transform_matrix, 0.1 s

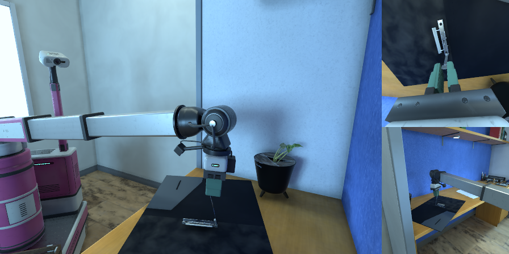R 711 883 862, -3 -6 -100, -91 41 0, 11. Camera 1153 706 1128, -95 25 -20, 26 97 -1
matrix: -0.412 -0.911 -0.028 0.711 -0.909 0.413 -0.057 0.883 0.063 0.002 -0.998 0.862; gripper: 0.011

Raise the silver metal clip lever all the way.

matrix: -0.413 -0.911 -0.009 0.720 -0.911 0.413 -0.018 0.900 0.020 0.000 -1.000 0.863; gripper: 0.010
